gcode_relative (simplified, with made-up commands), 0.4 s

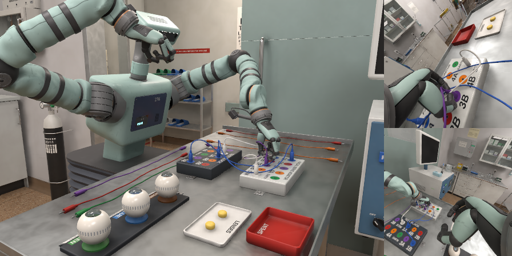R 379 -240 1191, 0 50 -87, 100 -1 0, 10, tips 14 23 90, 15 56 91, 5 36 63. L 602 -38 913, -2 -6 -100, -88 48 -1, 1, tips 15 -29 90, 15 -48 91, 6 -37 54. Base. Camera 857 -873 1194, -51 83 -21, 85 52 0

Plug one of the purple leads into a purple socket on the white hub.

T1 G91 G1 X-0.4 Y0.3 Z0.2 A0.0 B0.0 C0.0 S10.1
T2 G91 G1 X-0.9 Y0.3 Z-7.2 A0.0 B0.0 C0.0 S0.0
T2 M100 (thumb) 0.1 -2.1 -0.9
T2 M100 (index) 0.9 1.9 -2.0
T2 M100 (middle) 0.0 -1.0 -0.9
